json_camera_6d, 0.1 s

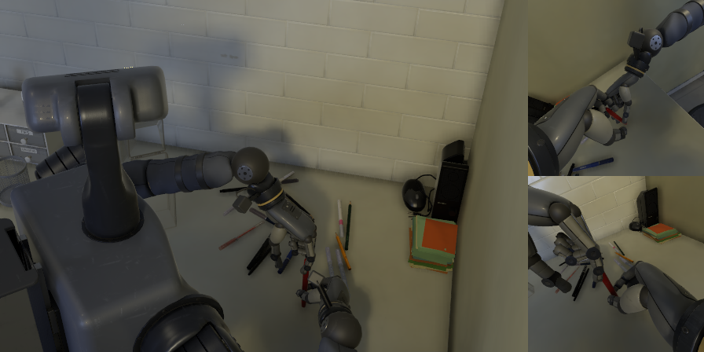R 85 238 1539, -60 10 79, 68 -45 58, 0, tips 16 37 124, 16 58 125, 6 45 63, -10 43 55, -22 42 51. L 55 178 1487, -7 87 48, -95 -20 23, 21, tips 15 -21 124, 15 -72 125, 7 -43 74, -10 -40 66, -22 -39 59. Camera 1190, 1 -78 -62
{"right": {"position": [0.085, 0.238, 1.539], "rotation": [-0.414, -0.887, -0.204, 0.682, -0.451, 0.576], "gripper": 0.000, "thumb": [0.016, 0.037, 0.124], "index": [0.016, 0.058, 0.125], "middle": [0.006, 0.045, 0.063], "ring": [-0.010, 0.043, 0.055], "little": [-0.022, 0.042, 0.051]}, "left": {"position": [0.055, 0.178, 1.487], "rotation": [-0.295, 0.443, -0.846, -0.953, -0.201, 0.227], "gripper": 0.021, "thumb": [0.015, -0.021, 0.124], "index": [0.015, -0.072, 0.125], "middle": [0.007, -0.043, 0.074], "ring": [-0.010, -0.040, 0.066], "little": [-0.022, -0.039, 0.059]}}

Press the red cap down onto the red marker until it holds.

{"right": {"position": [0.085, 0.238, 1.540], "rotation": [-0.414, -0.888, -0.203, 0.682, -0.449, 0.577], "gripper": 0.000, "thumb": [0.017, 0.048, 0.120], "index": [0.018, 0.048, 0.121], "middle": [0.006, 0.045, 0.063], "ring": [-0.010, 0.043, 0.055], "little": [-0.022, 0.042, 0.051]}, "left": {"position": [0.055, 0.184, 1.492], "rotation": [-0.287, 0.445, -0.848, -0.955, -0.196, 0.221], "gripper": 0.021, "thumb": [0.015, -0.022, 0.124], "index": [0.015, -0.072, 0.125], "middle": [0.007, -0.044, 0.073], "ring": [-0.010, -0.040, 0.066], "little": [-0.022, -0.039, 0.059]}}
